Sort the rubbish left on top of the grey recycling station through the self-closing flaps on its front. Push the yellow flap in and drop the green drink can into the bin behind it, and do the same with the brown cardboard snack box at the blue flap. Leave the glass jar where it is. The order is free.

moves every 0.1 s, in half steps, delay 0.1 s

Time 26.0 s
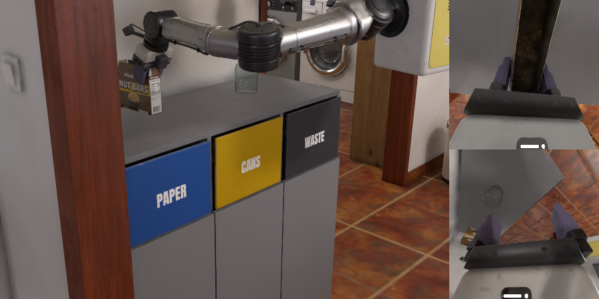C521 R562563783493599492600508506094e645520803 L445602671469590530568498574045e522567606

L536494444506468490497
L538492442506464488497
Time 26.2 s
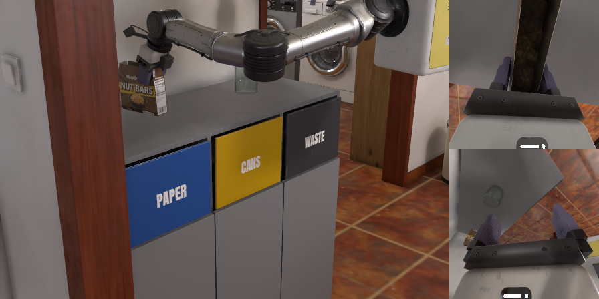C521 R562563783493599492600508506094e645520803 L449601666470591529560494580045e526572602

L539492438506464488500
L539492438505464488500e539532472
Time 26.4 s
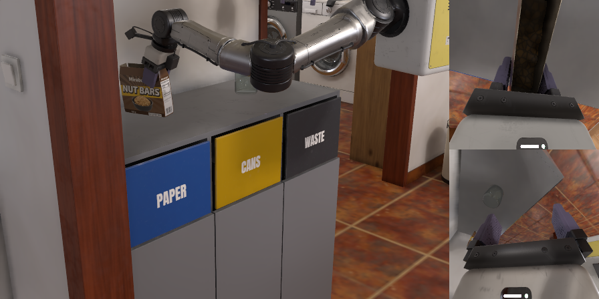C521 R562563783493599492600508506094e645520803 L453600660470592527548490587045e530577599

L541492438505464488500e539526472
L539492438505464486500
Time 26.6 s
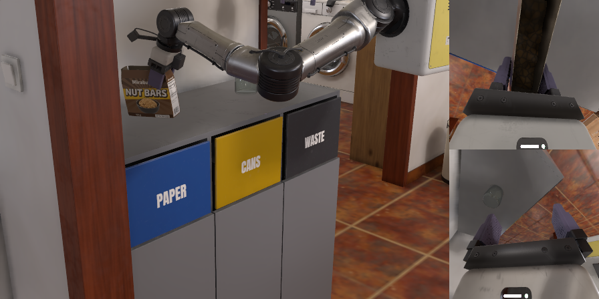C521 R562563783493599492600508506094e645520803 L457600653471592525536487592045e534581596

L539492438505464486500
L541490438505464488500
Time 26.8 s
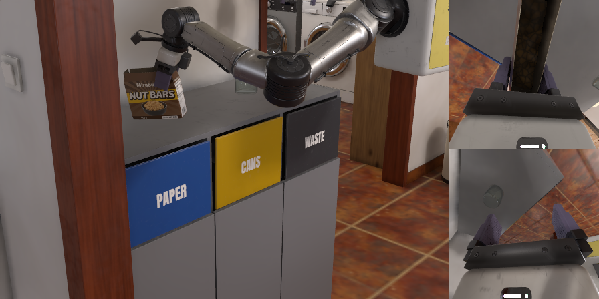C521 R562564783493599492600508506094e645520803 L462599647472593523522483596045e538584594

L541492438505464488500
L541492438505464488500
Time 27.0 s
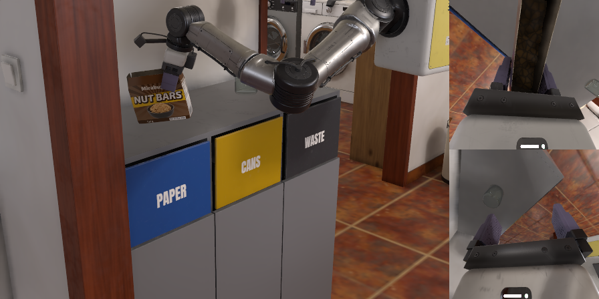C521 R562563783493599492600508506094e645520803 L466598640473594521509480598045e543587592

L539494438505464488500
L540496440507466488500
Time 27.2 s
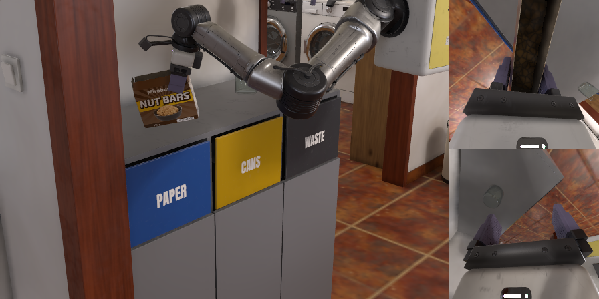C521 R562563783493599492600508506094e645520803 L471597633475595520494478597045e547590590

L540502440509466488500
L538508442510464490500
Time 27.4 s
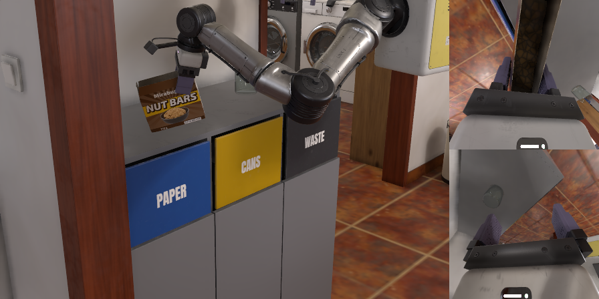C521 R562563783493599492600508506094e645520803 L475597627477595519481476595045e551592589

L538520444510464492500
L536532448512464492500e559514478
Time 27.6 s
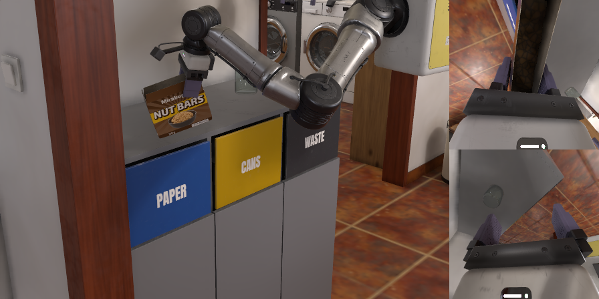C521 R562563783493599492600508506094e645520803 L479597621478596520467474591045e555595587

L532552455516466495500e569516477
L526572463518470501500
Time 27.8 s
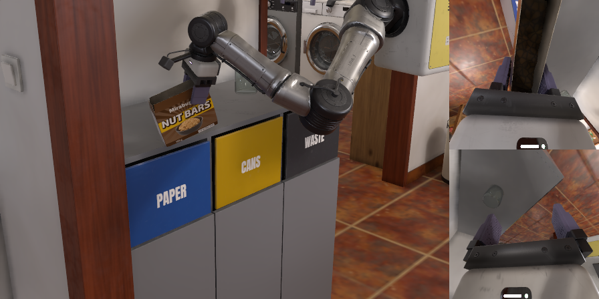C521 R562563783493599492600508506094e645520803 L483601615478595521455471584045e561597585

L519590475520476507500
L513600487522480511500
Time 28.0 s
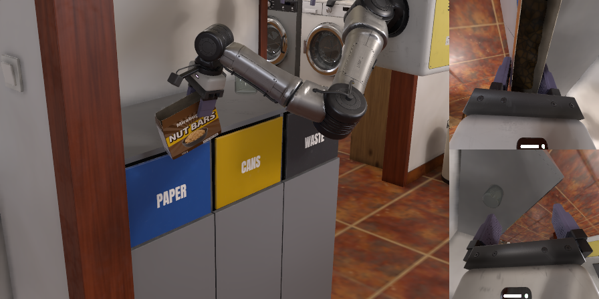C521 R562563783493599492600508506094e645520803 L486608611475594524445466576045e569601584

L512602490525484515500
L512602490525488517500
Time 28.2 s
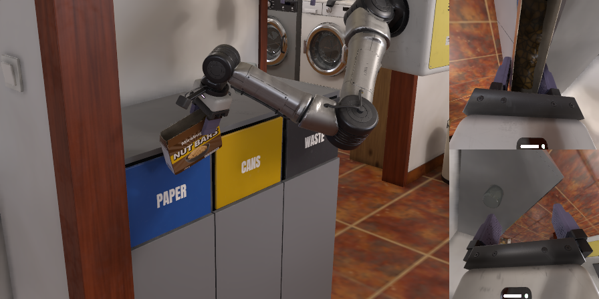C521 R562563783493599492600508506094e645520803 L487619609470591530441458569045e576609587

L510596490525492521500
L510588490527494523500
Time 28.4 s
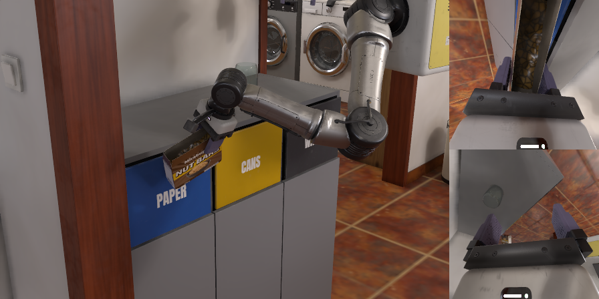C521 R562563783493599492600508506094e645520803 L489630608463585537441448562045e583617591

L510582490525498525500
L512576490525498525500
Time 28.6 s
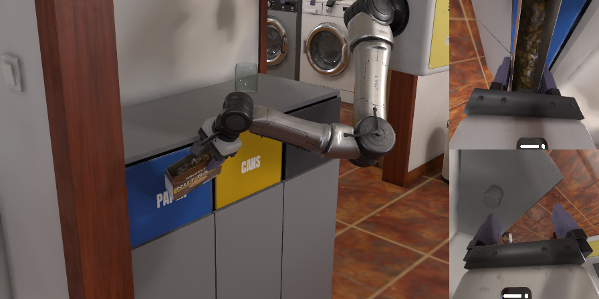C521 R562563783493599492600508506094e645520803 L490640607455578544445437555045e589623597

L510572490525498525500e524546557
L506572494525500525500e512542558
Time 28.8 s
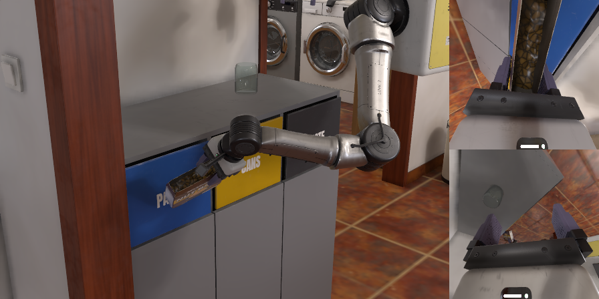C521 R562563783493599492600508506094e645520803 L491648606448569551451428548045e593629602

L492568506521500523500e494536552
L473562525517500519500e476530549
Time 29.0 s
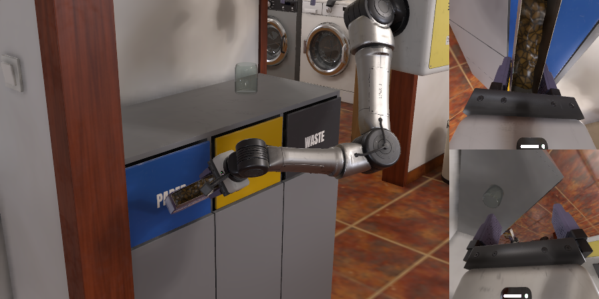C521 R562563783493599492600508506094e645519803 L492656605442559557458419541045e594633608

L456548542513500513500e462524544
L444534554506500508500e453516536
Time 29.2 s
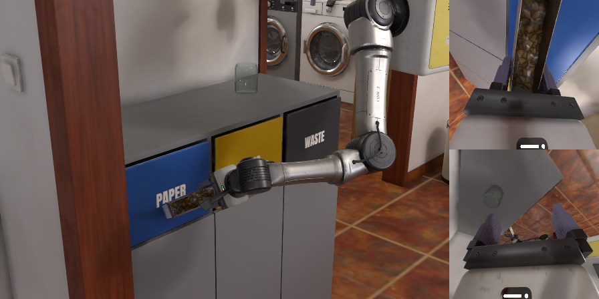C521 R562564783493599492600508506094e645520803 L489663607438550560464414535045e592637614

L440524559e451512532
L440520559502500502500
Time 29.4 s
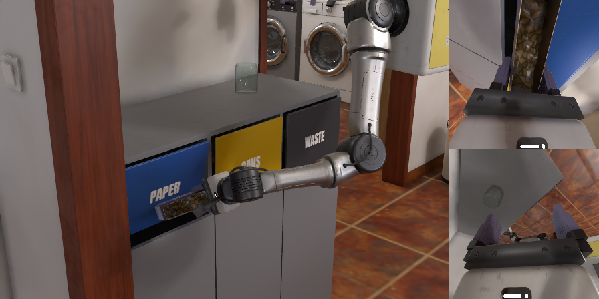C521 R562563783493599492600508506094e645520803 L483667613437547562467412533045e587638618

L440520559
L438522559502500502500
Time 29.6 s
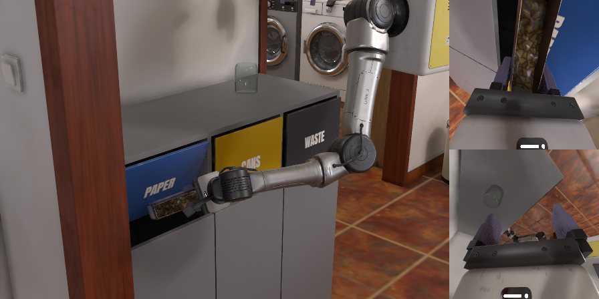C521 R562563783493599492600508506094e645520803 L477670619436546562467411532045e582639621

L438522559502500504500
L440520559e444502542
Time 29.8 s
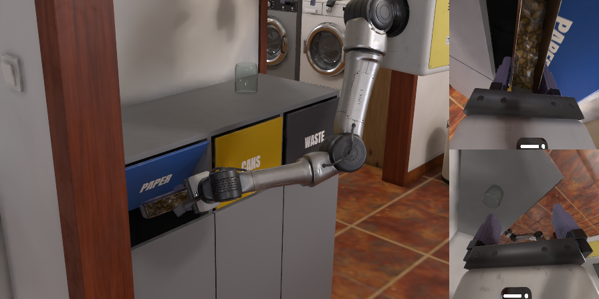C521 R562563783493599492600508506094e645520803 L471672626436546562467411532045e576640624

L442520558502500502500
L442520556502498502500
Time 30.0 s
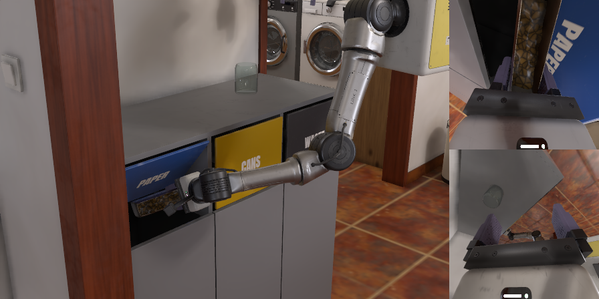C521 R562563783493599492600508506094e645520803 L464675632436544563469410531045e570640628

L448518550502500502500
L458514540502500502500
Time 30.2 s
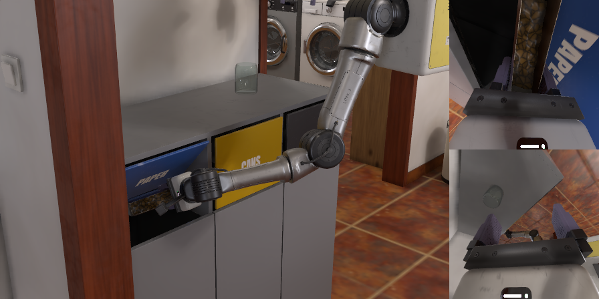C521 R562563783493599492600508506094e645520803 L458677638435543563469410530045e564639632

L473510527
L489504512
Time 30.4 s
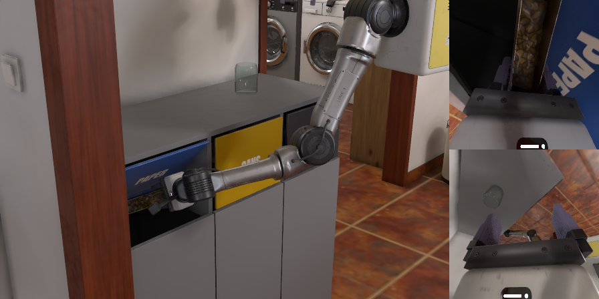C521 R562563783493599492600508506094e645520803 L453679643435543563469410530045e559638635

hold
hold
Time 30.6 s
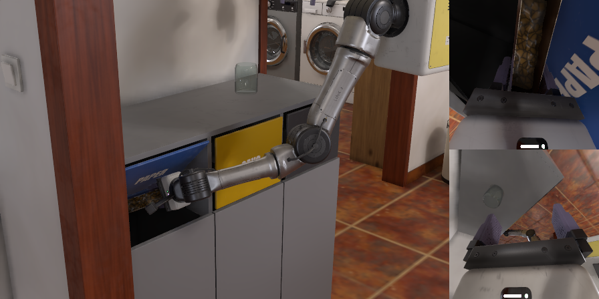C521 R562563783493599492600508506094e645520803 L451679645435543563469410530045e557637636

hold
L498498500500500502540
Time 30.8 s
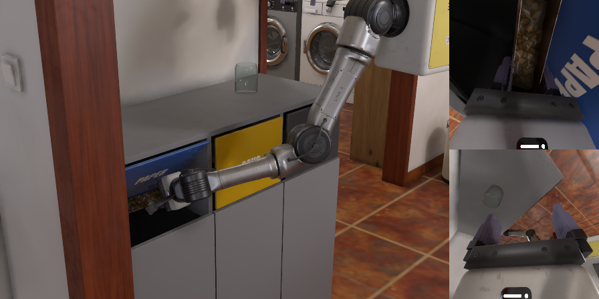C521 R562563783493599492600508506094e645520803 L452679644435543563469410530045e557637636

L500500500500500502540
L500500500502500500540
L500498500502500500540
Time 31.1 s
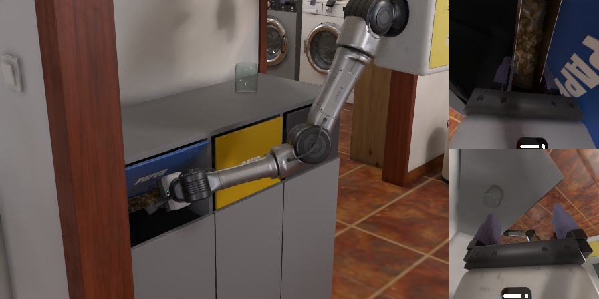C521 R562563783493599492600508506094e645520803 L452679644435543563470409530045e557637636

L498498500500500502540
L500498500500500502540
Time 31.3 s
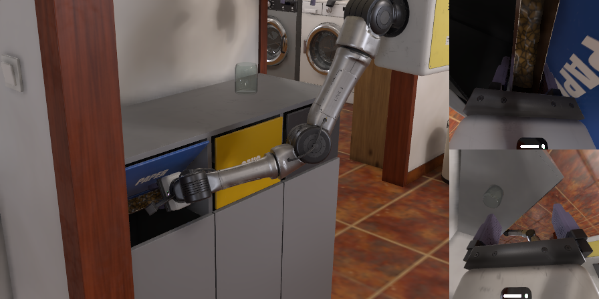C521 R562563783493599492600508506094e645520803 L452679644435542563469409529053e557637636

L500498500500500500532
hold
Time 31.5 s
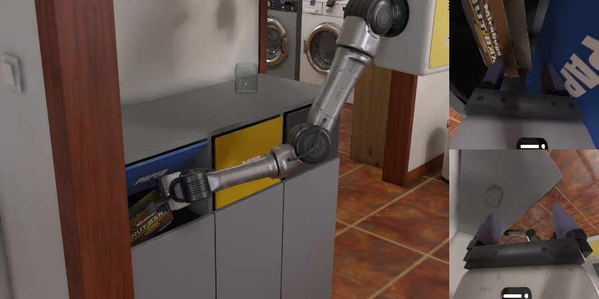C521 R562563783493599492600508506094e645520803 L451679644435542563470409530071e557637636

hold
hold
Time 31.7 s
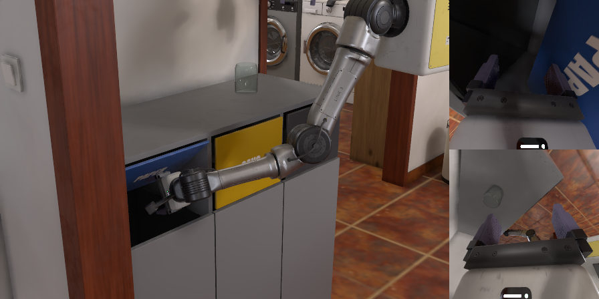C521 R562563783493599492600508506094e645520803 L452679644435542563470409530089e557637636

hold
hold
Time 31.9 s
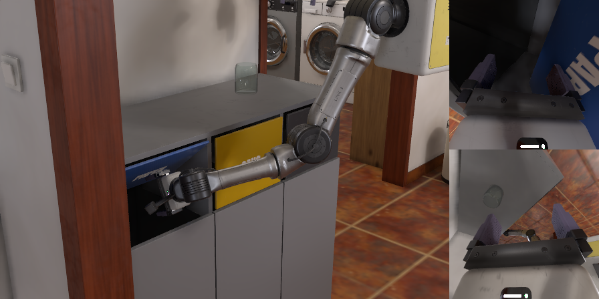C521 R562563783493599492600508506094e645520803 L452679644435542563470409530094e557637636

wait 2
L519502479
L542502458e537512482
